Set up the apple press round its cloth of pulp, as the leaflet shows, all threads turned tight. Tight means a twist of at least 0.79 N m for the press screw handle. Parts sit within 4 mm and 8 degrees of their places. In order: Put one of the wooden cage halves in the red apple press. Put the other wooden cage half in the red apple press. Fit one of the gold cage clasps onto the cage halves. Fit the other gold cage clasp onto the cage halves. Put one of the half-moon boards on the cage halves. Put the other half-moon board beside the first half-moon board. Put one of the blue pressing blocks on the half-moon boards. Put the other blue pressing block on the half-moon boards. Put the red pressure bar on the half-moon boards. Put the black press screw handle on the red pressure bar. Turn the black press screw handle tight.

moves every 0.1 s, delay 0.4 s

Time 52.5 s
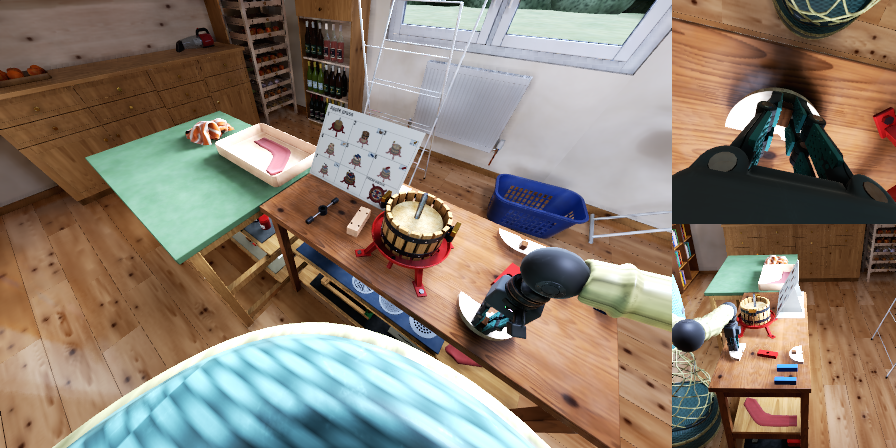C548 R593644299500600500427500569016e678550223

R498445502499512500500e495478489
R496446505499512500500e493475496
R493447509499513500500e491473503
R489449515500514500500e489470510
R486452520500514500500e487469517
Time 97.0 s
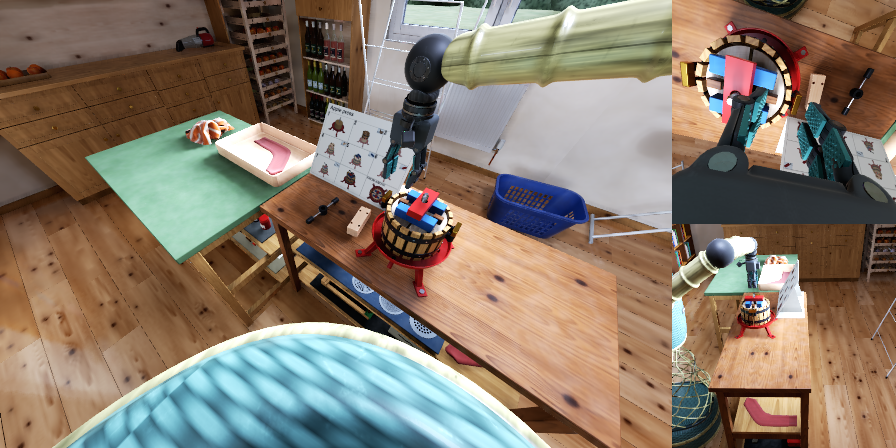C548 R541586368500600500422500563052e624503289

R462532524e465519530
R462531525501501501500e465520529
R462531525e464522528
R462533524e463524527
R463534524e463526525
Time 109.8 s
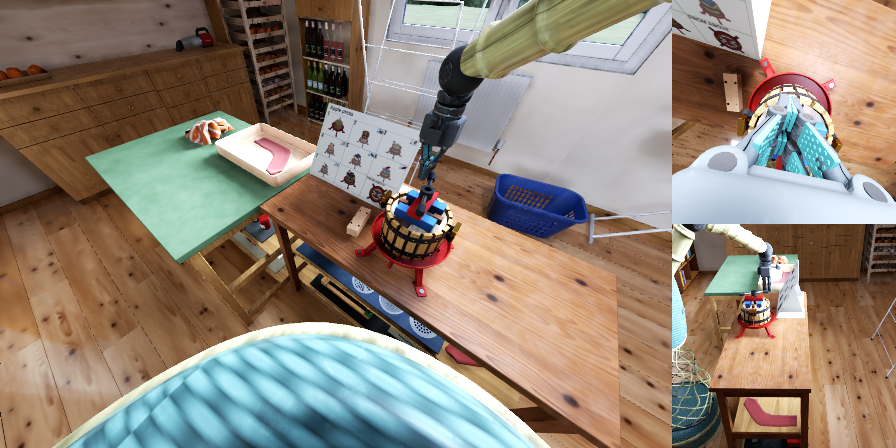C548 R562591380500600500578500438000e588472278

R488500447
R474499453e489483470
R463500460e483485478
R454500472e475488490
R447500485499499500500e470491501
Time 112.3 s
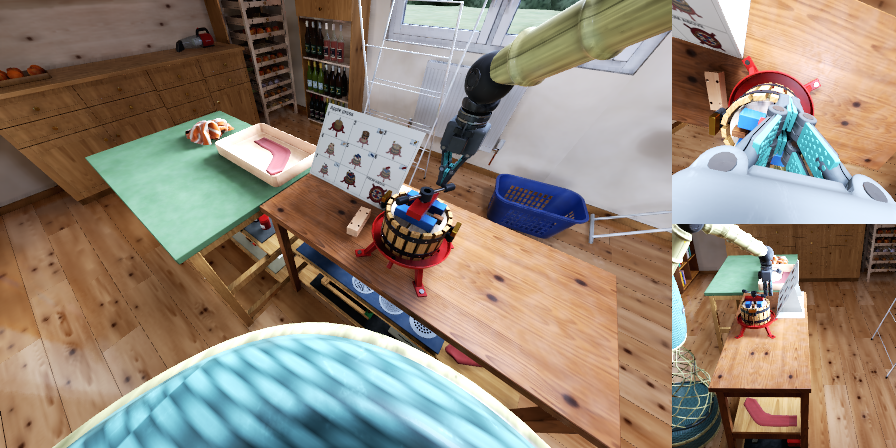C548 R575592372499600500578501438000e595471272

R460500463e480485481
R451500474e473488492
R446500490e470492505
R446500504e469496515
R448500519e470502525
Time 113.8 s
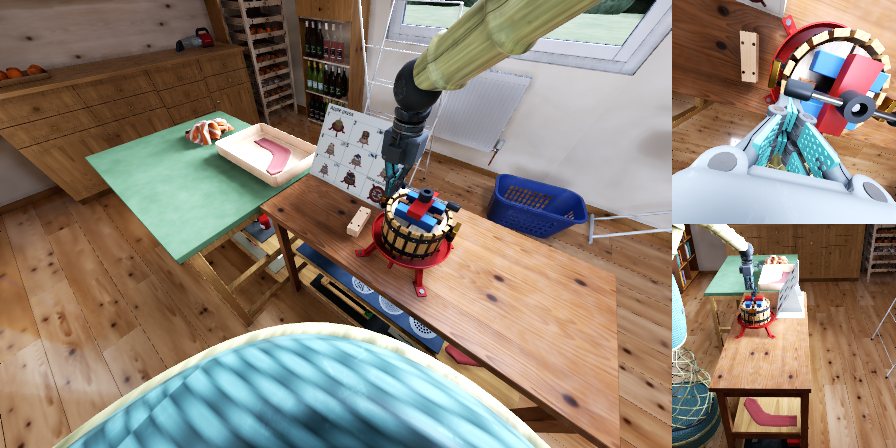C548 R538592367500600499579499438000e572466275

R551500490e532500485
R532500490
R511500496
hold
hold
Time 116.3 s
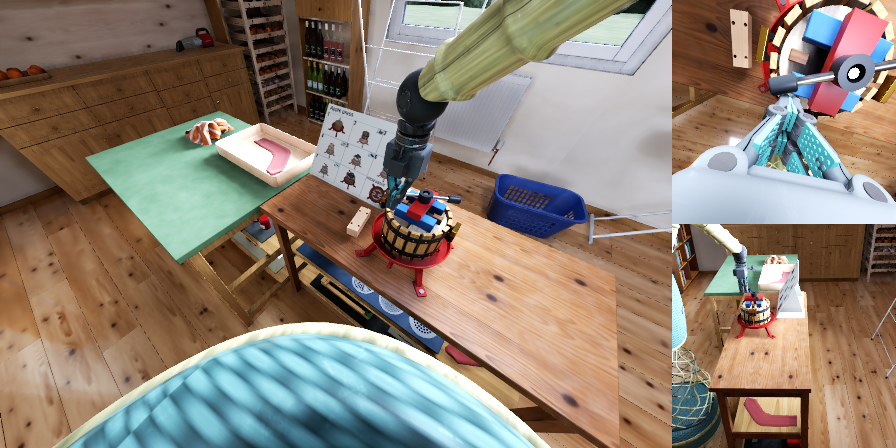C548 R536594357501600500579499439000e573462269

R553500513e530509500
R555500499e531503490
R551500483e530497480
R543500472e526492473
R530500466e519489471
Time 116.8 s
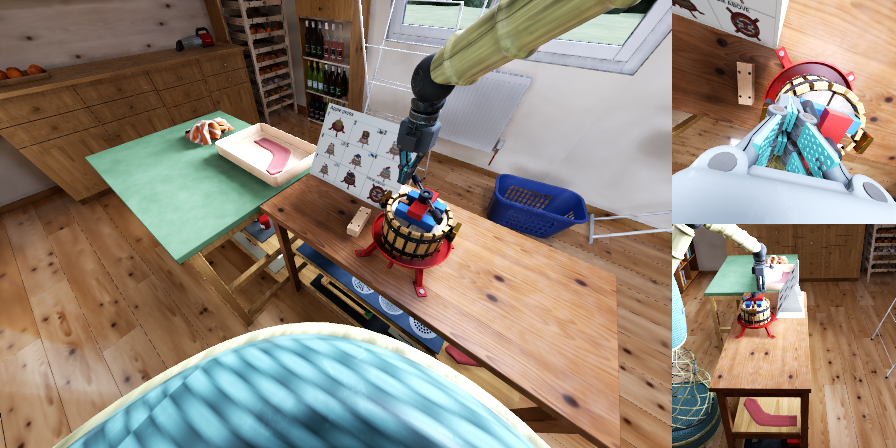C548 R551594379500600499579500439000e581472282

R517500466
R508500471
R503500476
R500500480
R499500484
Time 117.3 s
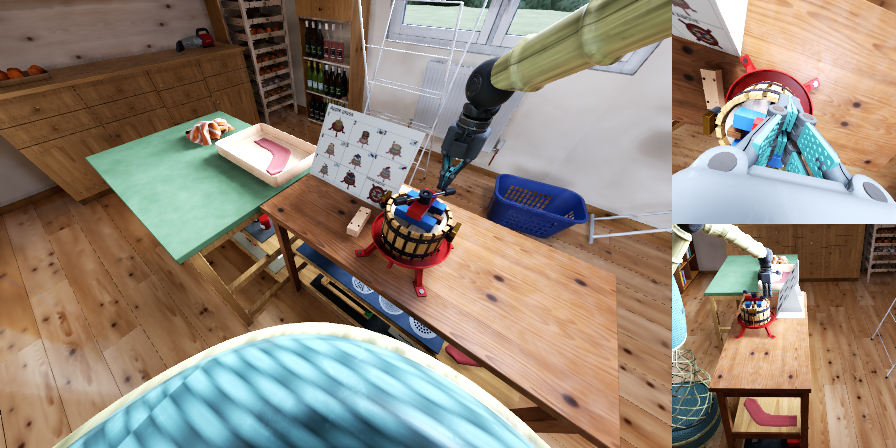C548 R574594373499600500579501439000e596471272

R499500488
R499500491
hold
hold
hold
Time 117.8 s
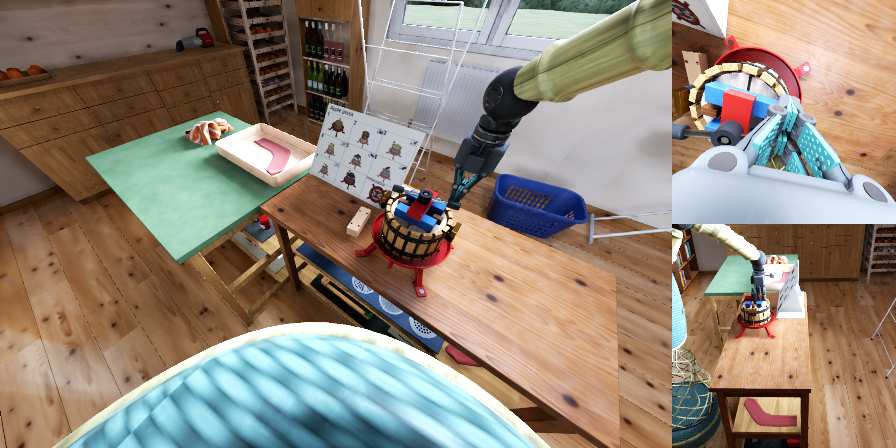C548 R577594358500600501579501439000e597466263

R499500494499502500500
R498500491499505500500
R498500490499506500500
R498500490499505500500
R497500491498504500500
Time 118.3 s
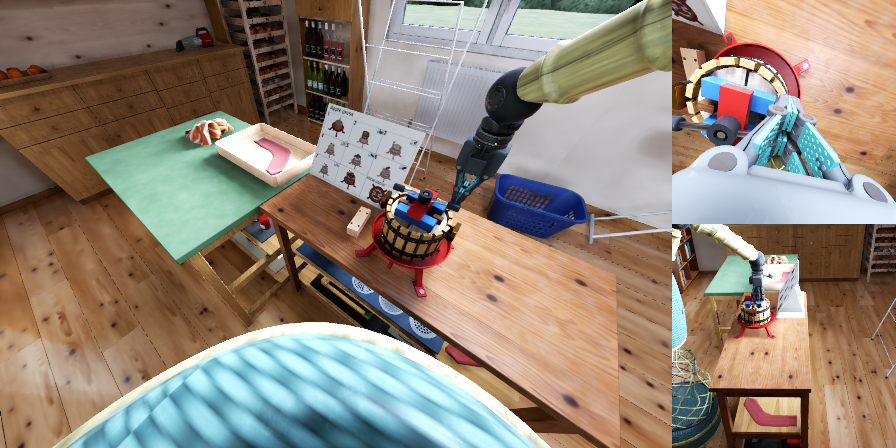C548 R577594357500600501579501438000e597465261

R497500491
hold
R497500493498500500500
hold
hold
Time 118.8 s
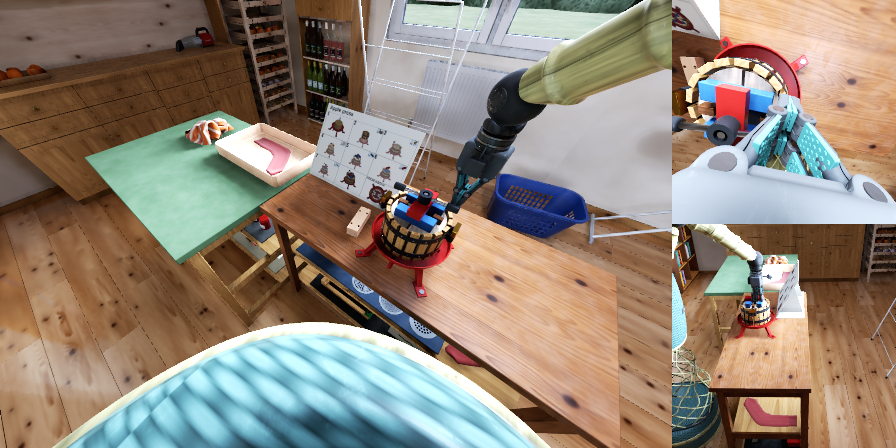C548 R577594355500600502572501431000e594464259

R502500497e507504501
R507497500
R507485501
R503473502500500500522
R499472501
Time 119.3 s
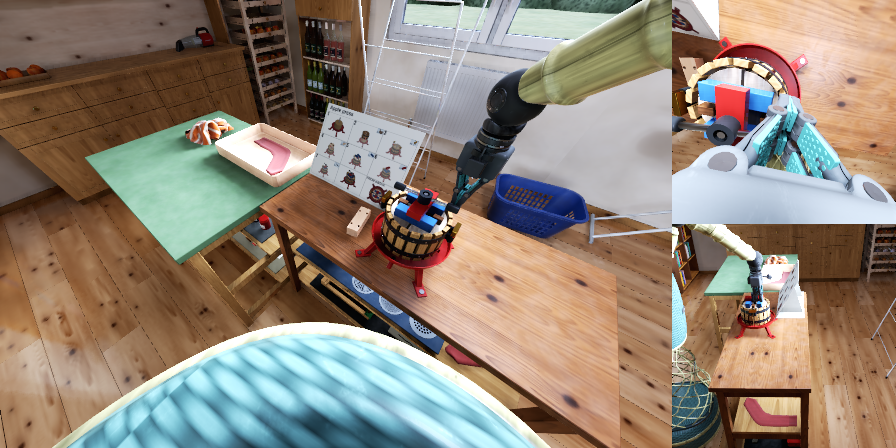C548 R577594354500600502572501431000e593463259

R499476500500500500540
R499480499499500500529
R498481497499500500530e502496489
R495480494
R494478491500500500536
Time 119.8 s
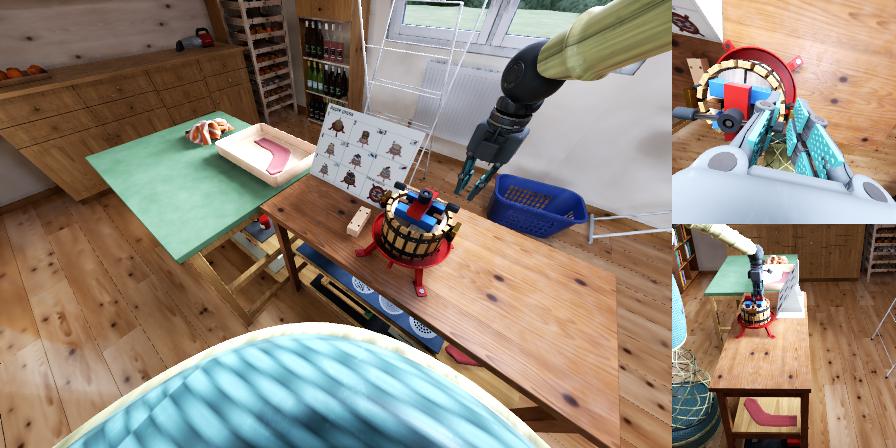C548 R579584355500600501572500431030e595462255

R492476486
R489475483500500500529
R488478482
R490483485500500500506
R494491492
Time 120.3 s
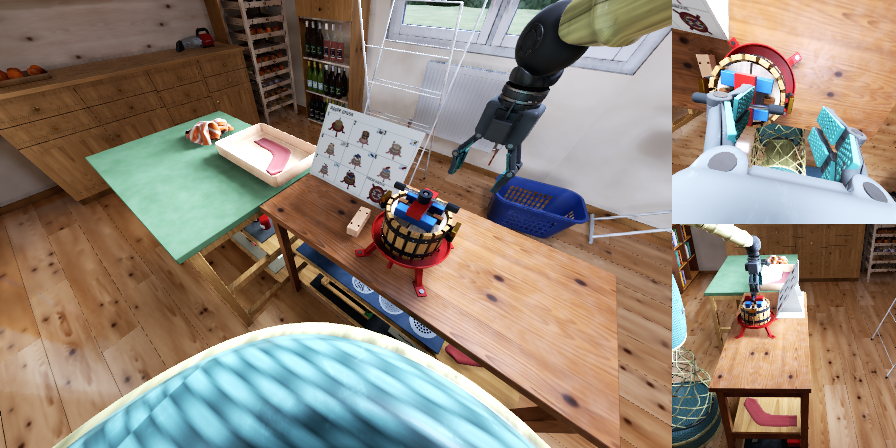C548 R577574353500600500572500431082e595459248

R497497497
R499499499
hold
hold
hold
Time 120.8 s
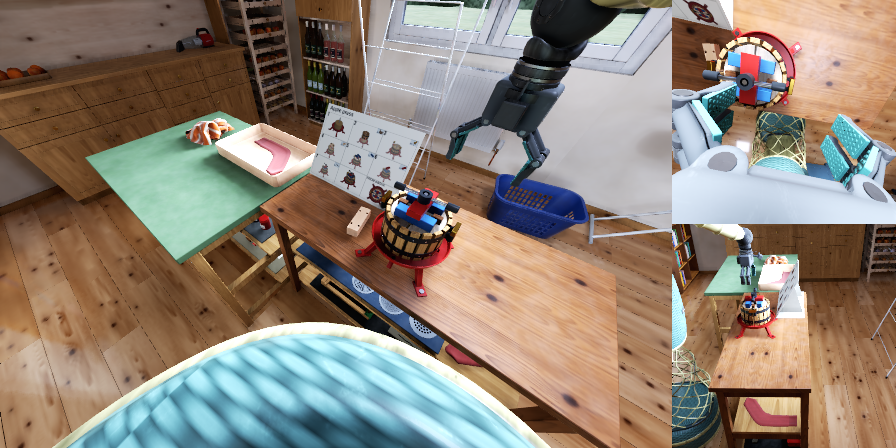C548 R573564345500600501572500431112e591455238

hold
hold
hold
hold
hold
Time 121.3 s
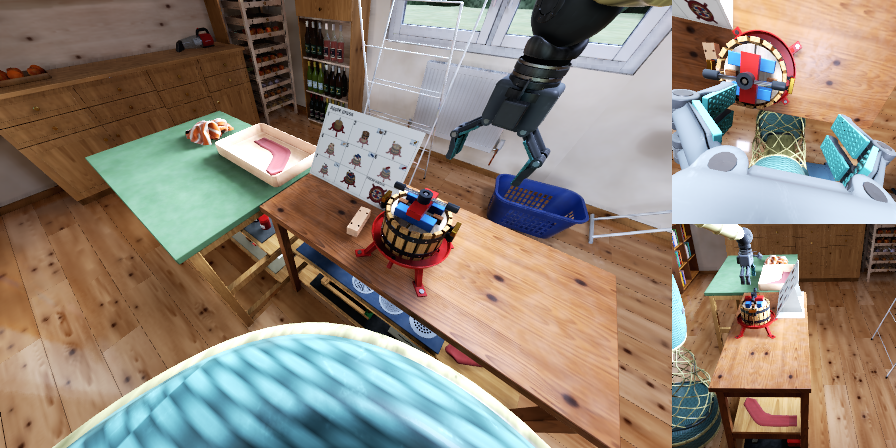C548 R572564345500600500572500431112e591455237

hold
hold
hold
hold
hold
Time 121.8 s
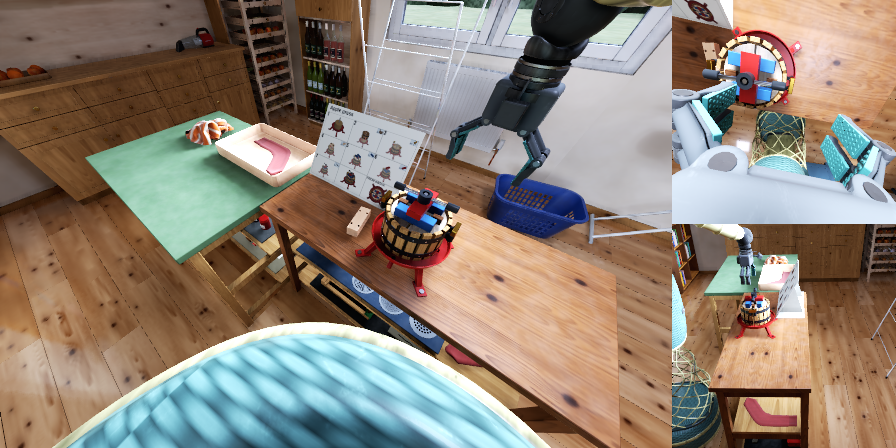C548 R572564345500600500572500431112e591455237

hold
hold
hold
hold
hold
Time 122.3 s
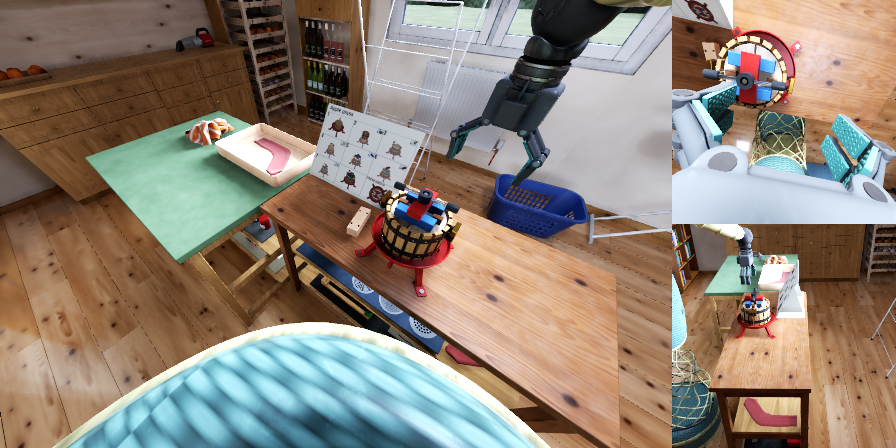C548 R572564345500600500572500431112e591455238

done
